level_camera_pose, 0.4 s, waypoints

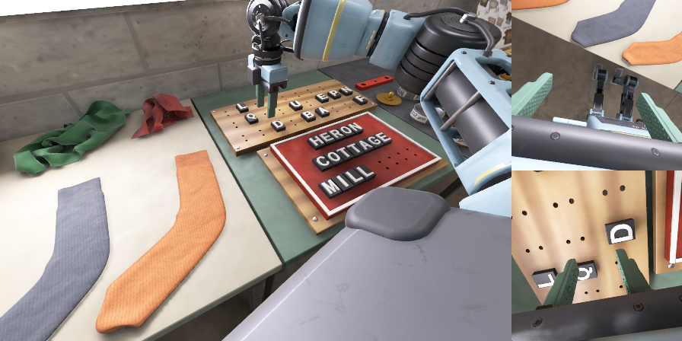R 27 304 506, 0 100 0, 45 -1 -89, 50. L -303 37 -31, 0 100 0, 79 0 61, 110. Base. Head -38 48. Camera 1171, 0 74 67, 100 0 0
R507576377500600500545499411050 L424509242500600500579500561110 B500500500 E500500

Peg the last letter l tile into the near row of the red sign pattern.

R492577391500600501546501411050
